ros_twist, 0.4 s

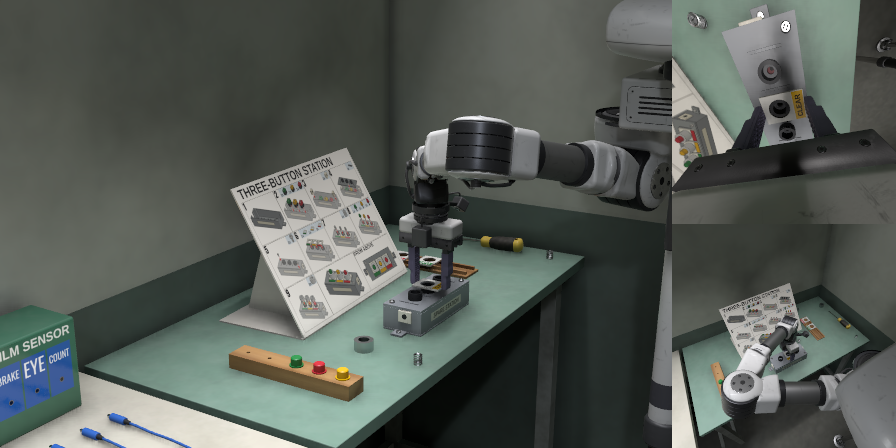R 589 55 75, 0 -1 -100, -100 1 0, 55. Camera -208 1552 675, 54 -80 -28, -83 -56 -1

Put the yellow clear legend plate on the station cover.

twist: {linear: {x: 0.000, y: 0.000, z: -0.030}, angular: {x: 0.00, y: 0.00, z: 0.00}}
gripper: {position: 0.065}
